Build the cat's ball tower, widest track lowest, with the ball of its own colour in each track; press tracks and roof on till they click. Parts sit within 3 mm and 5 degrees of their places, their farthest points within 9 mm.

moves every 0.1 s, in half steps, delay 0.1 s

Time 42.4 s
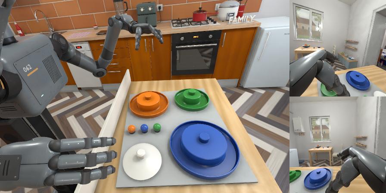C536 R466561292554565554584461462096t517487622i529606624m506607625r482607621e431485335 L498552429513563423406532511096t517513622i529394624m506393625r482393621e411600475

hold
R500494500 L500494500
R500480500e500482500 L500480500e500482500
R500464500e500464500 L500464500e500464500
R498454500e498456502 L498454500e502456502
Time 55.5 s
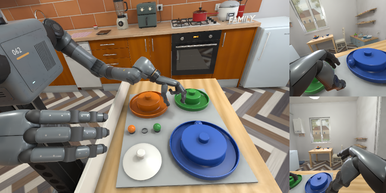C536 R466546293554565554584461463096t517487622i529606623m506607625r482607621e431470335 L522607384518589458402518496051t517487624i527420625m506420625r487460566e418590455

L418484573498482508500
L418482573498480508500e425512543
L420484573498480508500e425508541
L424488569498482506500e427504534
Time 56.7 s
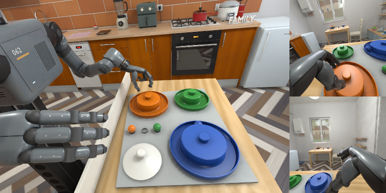C536 R466546292554565554584461462096t517487622i529606623m506607625r482607621e431470336 L488604414521590461406508468050t517487624i527420625m506420625r487460566e383596470

L504508494t500498500
L512520486t501486498i499507499m500507498r500500499
L517530479500498500500t500497500i500504500m500503500r500500501
L517534479t500491499i500506499m500505499r500500499
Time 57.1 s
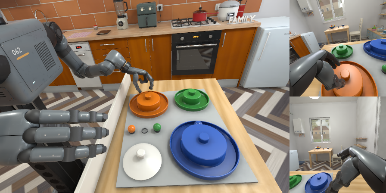C536 R466546293554565554584461462096t517487622i529606623m506607625r482607621e431470336 L490607412521590461406508468039t517480623i526424625m506424624r487460566e384596469

L513532482500500500500t501479495i499513498m500512498r500500498
L510526486t500497500i500505500m500504500r500500501
L506522490t500505501i500503501m500503501r500500501
L504524494i500502501m500497502
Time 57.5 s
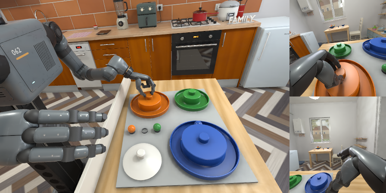C536 R466546293554565554584461462096t517487622i529606623m506607625r482607621e431470336 L492612408522589461406509468026t517474622i525432624m506431624r487460566e386597466

L504522494i500503501m500498501
Lt500493499i500503499m500503499
Lr500500499
Lt501489498i500505498m500504499r500500498
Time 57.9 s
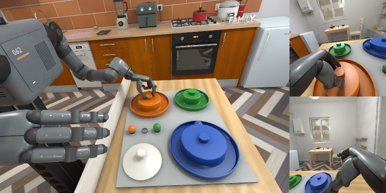C536 R466546293554565554584461462096t517487622i529606623m506607625r482607621e431470336 L493614408522589461406509467032t517479623i526430625m506430624r487460566e386598465

Li499507498m500504499
Lt501490498i499508498m500505499r500500498
Lt501489498i499509498
L500492496
L502468496500500500500t501487498i499510498m500505499r500500499
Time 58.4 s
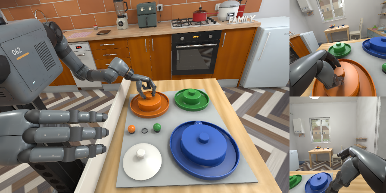C536 R466546293554565554584461462096t517487622i529606623m506607625r482607621e431470336 L493614408522590461406509468030t517477623i526430625m506431624r487460564e386598465

L515446481500502498500t502486497m500505499
L531442459500506500500t502484497i499510498e565494484
L544450438500508500500t502483496m500506499r500499499e581490471
L554464426500508500500t503482495i499511497m500506498e585488457
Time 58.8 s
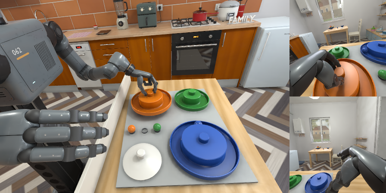C536 R466546293554565554584461462096t517487622i529606623m506607625r482607621e431470336 L496605403521590460405508470029t516477623i526431625m506432624r487460563e394597463

L559472418500510500500t503481495i499512497
L559474418500510500500t503480495m500507497
L557474418498510500500i499513497
L557474420498510500500t503478494m500508497r500500499
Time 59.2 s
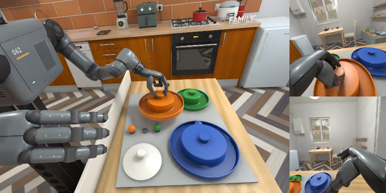C536 R466546292554565554584461462096t517487622i529606623m506607625r482607621e431469335 L509598386517590460403508476029t516476623i526431625m506432624r487459562e412594452

L559474418500510498500e579454461
L559476416500508498500t503476493i499514496e583442471
L559478420498508500500e579434471
L559478418498510500500t504474493i499515496m500509497e575424467
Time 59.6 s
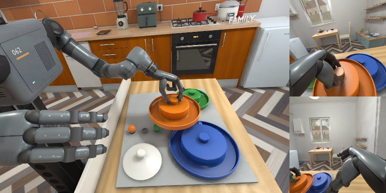C536 R466546292554565554584461462096t517487622i529606623m506607625r482607621e431470336 L522593367514590459402508483028t516476623i526431625m506433624r487459561e430584443

L559480418498510498500t504473492i499516496m500510497e571414464
L559484416498510498500e566406454
L559492422498508500500t504472491i499517495m500511496r500500499e546416436
L558502428498508500500t505471490m500512495e523434413
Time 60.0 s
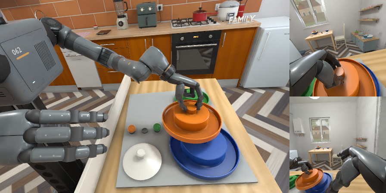C536 R466546293554565554584461462096t517487622i529606623m506607625r482607621e431469335 L535590349511590457401508491028t516476623i526431625m506433624r487459561e445566434

L542516445e505456422
L523526467500502498500t505469489i498518494
L510522490
L502512500t505467488i498519494m500513495
